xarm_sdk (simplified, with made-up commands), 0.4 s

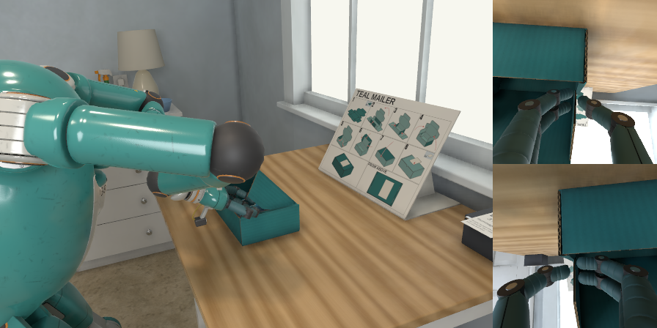R 481 -108 88, 87 -1 -49, 2 100 2, 9, tips 0 -15 129, 12 11 129, -12 12 130. L 465 108 98, 86 0 -50, -1 100 -2, 8, tips 0 13 145, 12 -11 146, -12 -13 146. Base. Camera 179 -933 524, 31 89 -34, 93 -35 -7
right.set_servo_cartesian([481.1, -108.3, 87.9, 178.0, 60.7, 177.1])
right.set_gripper_position(60)
right.move_thumb(0.0, -14.8, 128.7)
right.move_index(11.5, 10.6, 129.3)
right.move_middle(-11.5, 11.8, 130.3)
left.set_servo_cartesian([464.5, 108.2, 98.4, -178.2, 59.8, -178.1])
left.set_gripper_position(52)
left.move_thumb(0.0, 12.8, 145.2)
left.move_index(11.5, -11.1, 146.4)
left.move_middle(-11.5, -12.8, 146.1)
base.move(0.0, 0.0, 0.0)

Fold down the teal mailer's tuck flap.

right.set_servo_cartesian([465.0, -109.2, 93.5, 179.5, 40.4, 178.8])
right.set_gripper_position(196)
right.move_thumb(0.0, -23.6, 129.9)
right.move_index(11.5, 22.3, 130.6)
right.move_middle(-11.5, 23.5, 130.8)
left.set_servo_cartesian([452.2, 108.5, 108.2, -180.2, 39.4, -180.1])
left.set_gripper_position(186)
left.move_thumb(0.0, 22.9, 145.4)
left.move_index(11.5, -22.2, 146.7)
left.move_middle(-11.5, -21.8, 146.4)
base.move(-0.1, 0.0, 0.0)
